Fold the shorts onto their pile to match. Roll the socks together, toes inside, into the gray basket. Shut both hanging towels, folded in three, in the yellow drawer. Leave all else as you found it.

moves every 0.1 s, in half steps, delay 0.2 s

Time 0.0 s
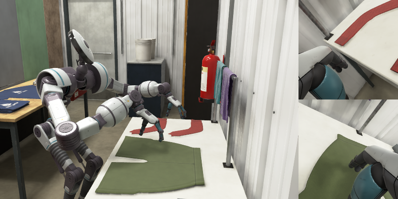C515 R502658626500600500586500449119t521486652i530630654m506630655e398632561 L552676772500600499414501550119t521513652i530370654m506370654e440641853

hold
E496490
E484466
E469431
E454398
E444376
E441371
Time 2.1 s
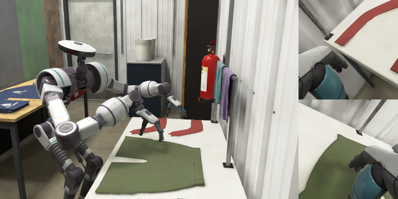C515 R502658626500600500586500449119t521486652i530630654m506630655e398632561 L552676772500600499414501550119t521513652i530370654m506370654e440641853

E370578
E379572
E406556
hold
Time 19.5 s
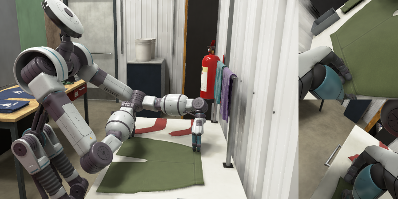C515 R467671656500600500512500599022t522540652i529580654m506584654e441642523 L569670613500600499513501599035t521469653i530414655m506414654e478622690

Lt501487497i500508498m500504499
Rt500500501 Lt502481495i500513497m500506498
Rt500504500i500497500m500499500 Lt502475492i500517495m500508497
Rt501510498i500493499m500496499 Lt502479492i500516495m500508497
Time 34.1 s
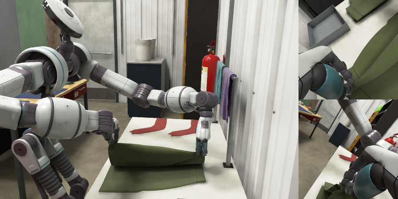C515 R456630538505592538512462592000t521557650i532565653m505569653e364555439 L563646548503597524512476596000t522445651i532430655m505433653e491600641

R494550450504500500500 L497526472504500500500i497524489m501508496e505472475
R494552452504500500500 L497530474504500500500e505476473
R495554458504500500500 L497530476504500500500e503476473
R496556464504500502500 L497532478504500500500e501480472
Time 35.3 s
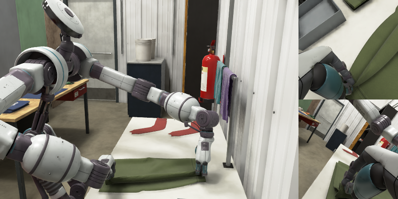C515 R454664517506587549511450586000t521557650i532565653m505569653e363569440 L561665536504594534512466593000t521444651i531430655m505433653e491587624

hold
hold
hold
hold
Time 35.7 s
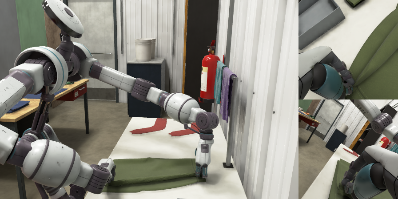C515 R454666517506587550511450586000t521557650i532565653m505569653e362573440 L561666536505594534512466593000t521444651i531430655m505433653e491587622

hold
R500500500
hold
hold
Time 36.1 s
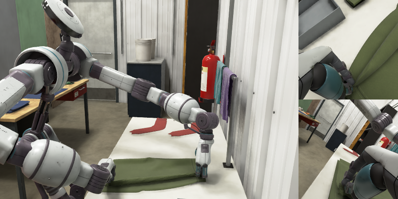C515 R454666517506587549511450586000t521557650i532565653m505569653e362572440 L561666536505594534512466593000t521444651i531430655m505433653e491587622

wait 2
R500500500496500500500t504519491i497486494m501494497 L500500502496500502500t503478490i498521491m501506497
R500500500492500501500t502502498i498498498m501502499 L500500502494500503500t502496497i498507496m501497500
R500498500490500501500t501481503i499512501m500512501 L500500502492500501500t500516501i498492499m501487501
R500498500488500499500t501474504i499515501m500515502 L500500498490500501500t500524502i498486499m500484501e509504525
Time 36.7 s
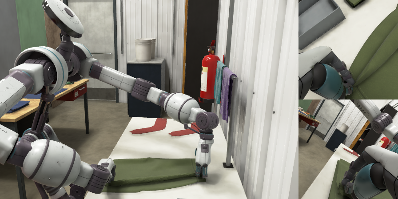C515 R454667517506587549511451586000t521557650i532566653m506569653e362572440 L561666536504594533512467594000t522444651i532430655m505433653e491587623

R498498498488500501500t501477503i500516502 L500502498490500501500t501525502i499484500m500487501e509500525
R498500498488500501500t500489501i499509501 L500500498490500501500t500512502i500492501m500494501e507500521
R500498496490500501500t500497500 L500500496490500501500t500503501e504502518
R498500496490500501500 L500502498490500501500
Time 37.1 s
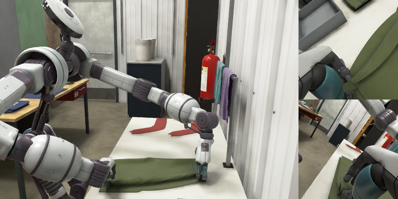C515 R454667517505591542511458590027t521535653i530581654m506583655e363569440 L561667536503596527512472595028t522466653i530417654m506417654e492588627

R497500494488500501500 L500504496490500501500i500501500
R499500494488500501500 L501500494490500501500
R499498494486500502500 L499500494488500501500
R497500494484500502500 L499502492488500501500e502506516
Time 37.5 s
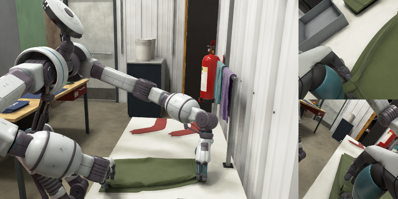C515 R453667516504594535512465593033t521531653i530584655m506584655e363566439 L561667535503598521512479597033t522469654i530415655m506415655e493589630

R497500492482500502500 L499504490486500502500e502504514
R497502490482500502500 L496502486486500502500e501504510
R497504488480500502500 L496504482484500502500e499508510
R496504484480500502500 L496504480484500502500e499508506
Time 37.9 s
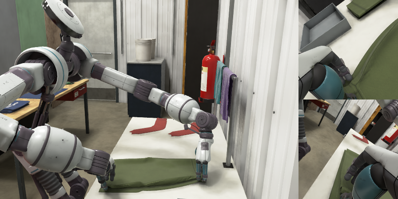C515 R453667514503597524512476596033t521531653i530584655m506584655e363563439 L561667533502599513512487598033t522469654i530416655m506415655e493590633

R494502485480500502500 L496504480484500502500e498508504
R494500485482500502500 L495502478486500502500e498508502
R494500485484500502500 L495502478488500501500e498510496
R496500482488500501500 L495502476490500501500e495510491
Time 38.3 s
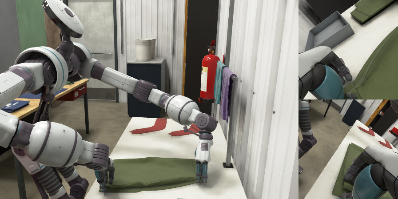C515 R452668510501599511513489599033t521531653i530584655m506584655e363561439 L560668529500600502513498599033t522469654i530416655m506415655e493591634

R497500478490500501500 L495498474492500501500t499499499
R495500476492500501500 L493500473494500501500
R493500477492500501500 L493502473494500501500
R495500476492500501500 L495502476494500501500t500499500
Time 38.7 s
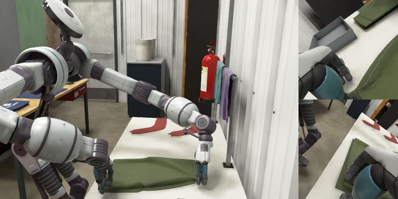C515 R451668506500600501513499599033t521531653i530584655m506584655e363558439 L559668524499600495513505599033t521469654i530416655m506415655e492593633

R496500480494500501500 L494502483494498501500
R498498482496500500500 L493498489496496500500t500498500e503498512
R500492484 L493492495498492498500e510494529
R502484486502500500500 L492484499498488498500e515492542
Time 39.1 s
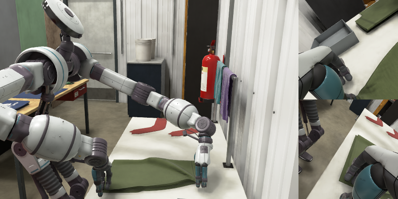C515 R450668502500600496513504599033t521531653i530584655m506585655e363555439 L558668519499600491512509599033t521469653i530416655m506415655e491594629

R505476487504500500500 L486478500498486500500
R505468489504500500500 L482468502498484502500t500501500
R509460491504500500500 L482458502500484500500
R509458493504500500500 L482458502500486500500
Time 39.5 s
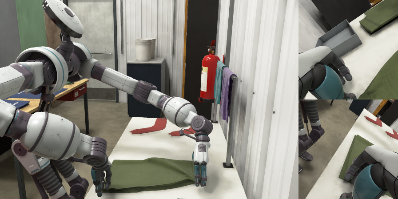C515 R450665499500600497513503599033t521531653i530584655m506585655e363550439 L556665518500599490505510599031t521467653i530416655m506415655e493593637

R505472495 L486472500500492500500
R502490498
hold
hold
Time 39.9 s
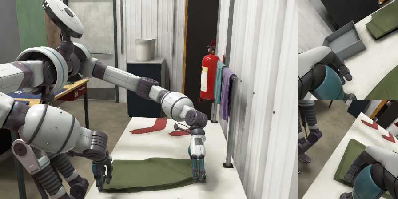C515 R452657497500600499513501599033t521531653i530584655m506585655e362545439 L552657518501599490495510599032t521468653i530416655m506415655e497589645

L500500500
E491500
E468498
E436496
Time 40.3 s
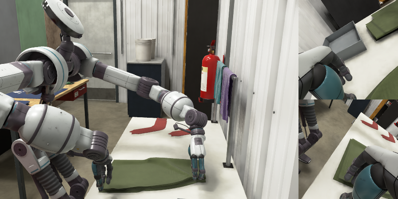C515 R452658497500600500513500599033t521531653i530584655m506585655e362545439 L552658518501599490495510599032t521468653i530416655m506415655e497589645

E410494
E401493
E416494
E446496
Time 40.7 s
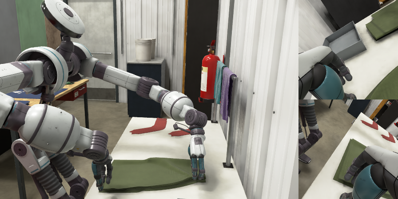C515 R452658497500600499513501599033t521531653i530584655m506585655e362545439 L552658518501599490495510599032t521468653i530416655m506415655e497589645

hold
hold
hold
hold
